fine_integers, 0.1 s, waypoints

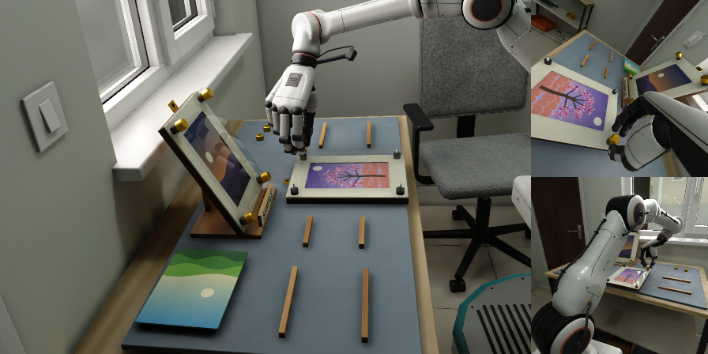R 711 -111 74, 1 -3 -100, 42 91 -2, 26, tips 21 43 176, 33 90 178, 9 91 178, -14 57 94, -31 56 85. Base. Camera 648 1109 632, 12 -88 -47, -99 -8 -10
71126,-11098,7405,6728,30497,-354,2592,2102,4299,17647,3331,8989,17793,886,9053,17775,-1399,5721,9404,-3064,5589,8478,0,0,0

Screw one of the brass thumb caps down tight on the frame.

71114,-11087,7192,-78,31391,-236,2615,2098,4310,17647,3428,8953,17811,885,9088,17777,-1407,5696,9307,-2981,5613,8451,-26,42,-1
